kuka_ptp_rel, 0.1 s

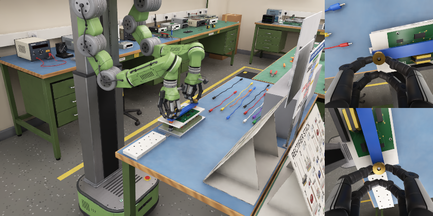R joints -19 -1 17 101 110 159 142, 427 -77 901, 0 0 -100, 97 -22 0, 23, tips 17 -19 146, 18 20 146, -18 5 141, -18 -5 141. L joints -6 -39 78 62 135 127 -142, 410 164 900, -1 0 -100, -22 -98 0, 22, tips 19 19 146, 18 -19 146, -18 -5 141, -18 5 141. Torso joints 781. Base. Camera 1042 -1013 1472, -52 74 -43, 81 58 3

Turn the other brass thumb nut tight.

R: PTP_REL {A1 -0.23, A2 0.13, A3 -0.65, A4 0.69, A5 -0.55, A6 0.65, A7 3.53}
R: GRIP(7.3)
L: GRIP(7.1)
